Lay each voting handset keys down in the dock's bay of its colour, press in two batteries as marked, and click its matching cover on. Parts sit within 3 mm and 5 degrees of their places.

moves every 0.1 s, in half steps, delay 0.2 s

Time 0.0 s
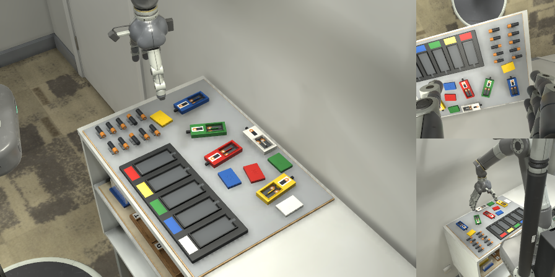C544 R455738566500600500472500596152t500408676i530590678m500590678r470590678e382619522

hold
B505500500
B515500500
B523500500
B522500500
B512500500
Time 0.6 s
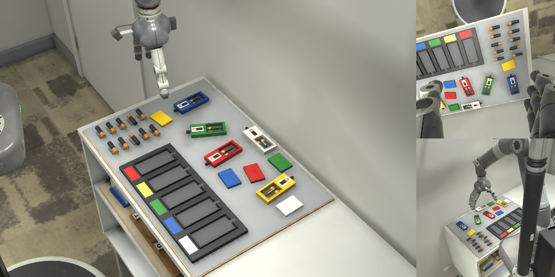C544 R459737567500600500472500596152t500408676i530590678m500590678r470590678e385619522

hold
hold
hold
hold
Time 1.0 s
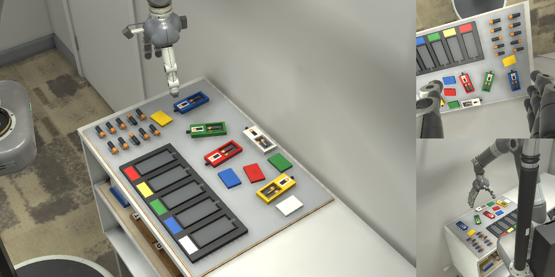C544 R463737568500600500472500596152t500408676i530590678m500590678r470590678e390619524

hold
hold
hold
hold
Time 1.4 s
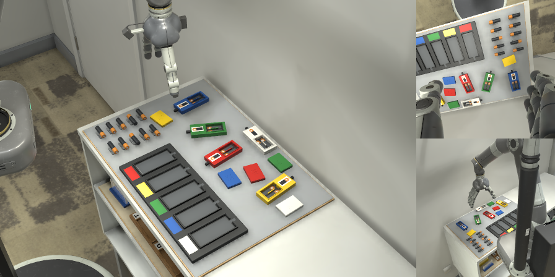C544 R464738568500600500472500596152t500408676i530590678m500590678r470590678e390619524

R504508501t500504500i500496500m500496500r500496500
R509518504500502500500t500512500i500488500m500488500r500488500
R516534509500504500500
R523548512500504500500t500510499i500490499m500490499r500490499
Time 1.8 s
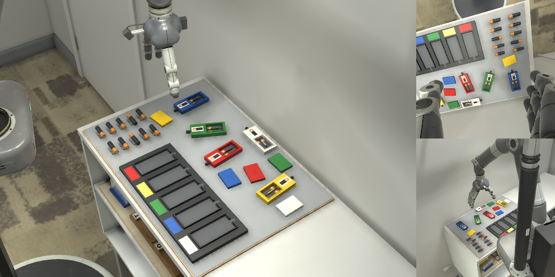C544 R465740568500600500472500596150t500412677i530585679m500585679r470585679e392620525

R527552511500504500500t500508499i500490499m500490499r500490499
R525552512500504500500t500507500i500489500m500489500r500489500
R525552512502504498500t500506500i500488500m500488500r500488500
R525552512502504498500t500507500i500488500m500488500r500488500
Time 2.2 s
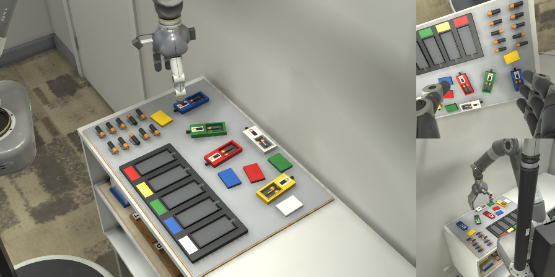C544 R469749571499600499475500597127t500423676i530573678m500573678r470573678e399624527

R525552512500504500500t500507500i500488500m500488500r500488500
R525552512500506500500t500508499i500488500m500488500r500488500
R525554512502506498500t500509499i500488500m500488500r500488500
R525552512502504498500t500509499i500488500m500488500r500488500
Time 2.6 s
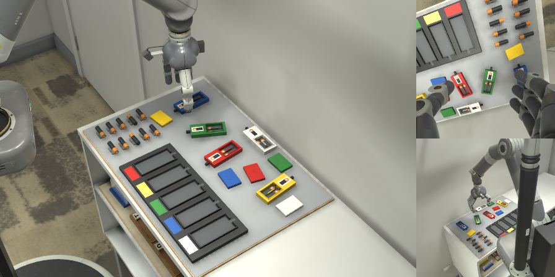C544 R475761573499600499479500598105t500430676i530559678m500559678r470559678e409630532

R525552512500504498500t500510500i500488500m500488500r500488500
R527552513500504498500t500511500i500489500m500489500r500489500
R525552512502504500500t500511500i500495500m500495500r500495500
R524552510502504500500t500511500i500496500m500496500r500496500
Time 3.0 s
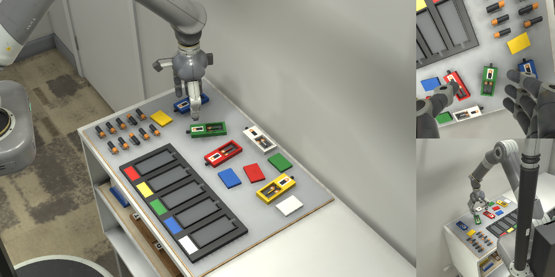C544 R481773576500600499482501598081t500440676i530545678m500545678r470545678e417638536

R525552512502504498500t500512500
R525552514500504498500t500502500i500499500m500499500r500499500
R525552512500506500500t500502500i500497500m500497500r500497500
R525550512t500503500i500499500m500499500r500499500
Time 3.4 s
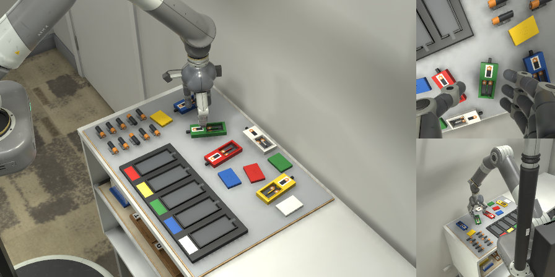C544 R486785579500600500486500599064t500452676i530540678m500540678r470540678e425647540

R518538509502504498500t500505500
R511522506t500505500
R505510503t500501500
Rt500504500i500498500m500498500r500498500
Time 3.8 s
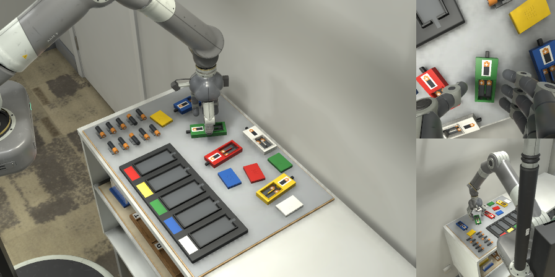C544 R491795581500600500489500599060t500456676i530539678m500539678r470539678e432657543

Rt500503500i500501500m500501500r500501500
Rt500504500i500499500m500499500r500499500
R500500500t500501500i500501500m500501500r500501500
hold
R502504500
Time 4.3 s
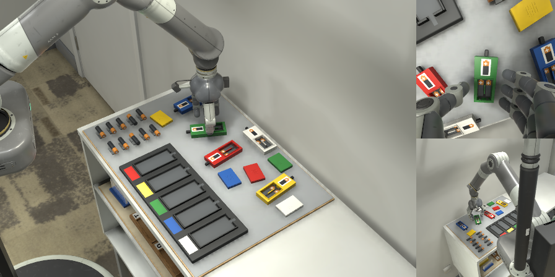C544 R491796581500600500489500599056t500459676i530538678m500538678r470538678e432657543

R500520498
R500536498
R500532500
R500520500t500504500i500496500m500496500r500496500
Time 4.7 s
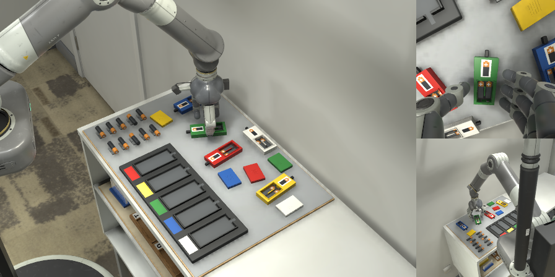C544 R491800581500600500489500599056t500459676i530539678m500539678r470539678e433660544

Rt500505500i500495500m500495500r500495500
Rt500505500i500495500m500495500r500495500
Rt500505500i500495500m500495500r500495500
Rt500505500i500495500m500495500r500495500
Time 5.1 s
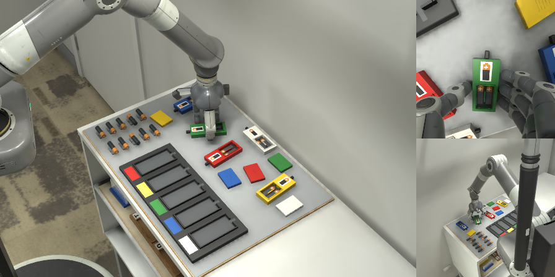C544 R491803581500600500489500599050t500462676i530535678m500535678r470535678e434662545

Rt500501500i500495500m500495500r500495500
Rt500502500i500499500m500499500r500499500
Rt500506498i500498499m500498499r500498499
Rt500511497i500497499m500497499r500497499
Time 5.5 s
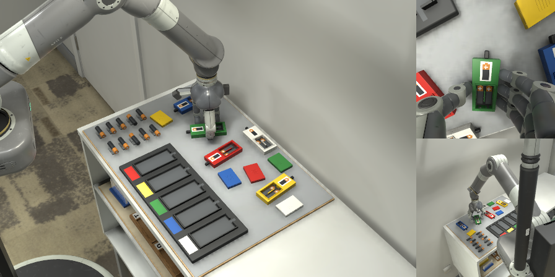C544 R491803581500600500489500599045t500463676i530532678m500532678r470532678e434662545

Rt500511497i500496499m500496499r500496499
Rt500511498i500495499m500495499r500495499
R500490500
R500480500
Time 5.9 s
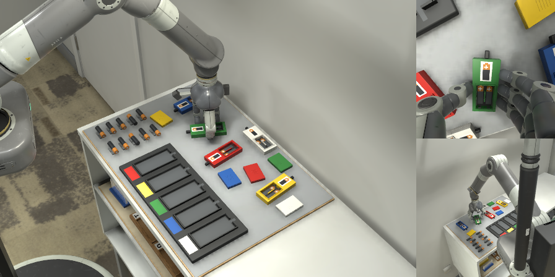C544 R491803581500600500489500599044t500465676i530532678m500532678r470532678e434662545

R500472500
R500472500
R498480500
R498490500
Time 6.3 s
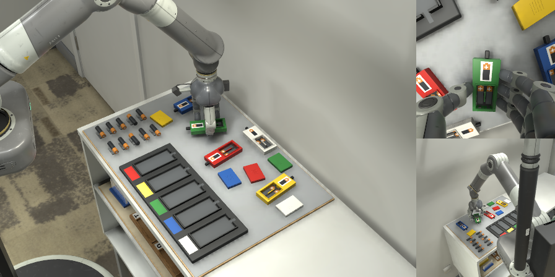C544 R491798581500600500489500599043t500465676i530532678m500532678r470532678e432658544

R500496500
hold
hold
R498484490500510500500
R494468479500524500500
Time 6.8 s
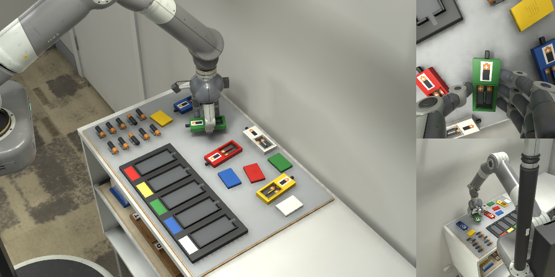C544 R491796581500600500489500599043t500465676i530532678m500532678r470532678e432657543

R491466461500544500500
R486476446500562502500
R484488438500568502500
R482496436498570500500
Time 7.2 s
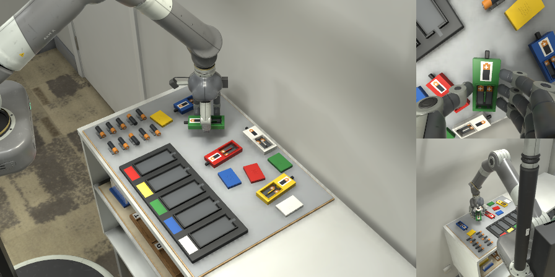C544 R490791576500600500509500600043t500465676i530532678m500532678r470532678e429652542

R482500438498570500500
R483500440500570500500e484482499
R484500438500568502500e486484499
R484498438500568502500
